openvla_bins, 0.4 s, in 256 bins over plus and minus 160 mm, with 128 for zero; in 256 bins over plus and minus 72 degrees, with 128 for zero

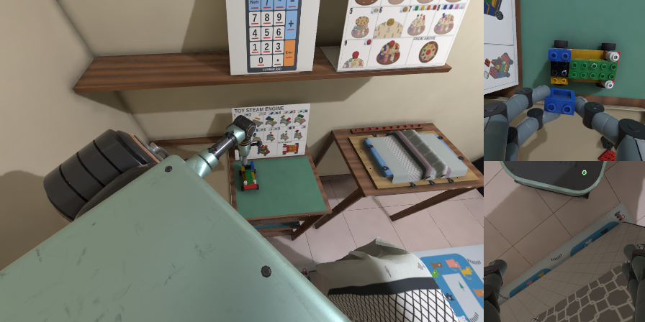R 275 777 678, 0 56 83, 48 -72 49, 126, tips 0 -75 146, 12 74 147, -12 74 147. L 8 -2 888, 0 56 83, 13 82 -56, 18, tips 0 17 144, 12 -24 147, -12 -11 144. Base. Head 44 56. Camera 1685, 0 -56 -83

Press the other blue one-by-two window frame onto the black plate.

128 128 128 128 128 128 255 128 128 128 128 128 128 128 128 128 127 131 137 130 129 125 6 128 128 128 128 128 128 128 128 128 128 128 128 128 128
